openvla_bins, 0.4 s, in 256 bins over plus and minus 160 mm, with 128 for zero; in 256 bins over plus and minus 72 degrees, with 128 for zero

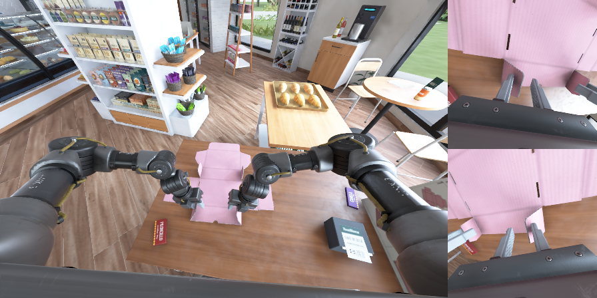R 49 261 661, -28 64 72, 96 25 16, 36. L -120 257 678, 28 67 69, 96 -13 -26, 36. Base. Camera 735, 0 -68 -73

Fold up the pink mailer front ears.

108 140 142 128 125 130 84 148 142 140 128 131 126 83 128 128 128
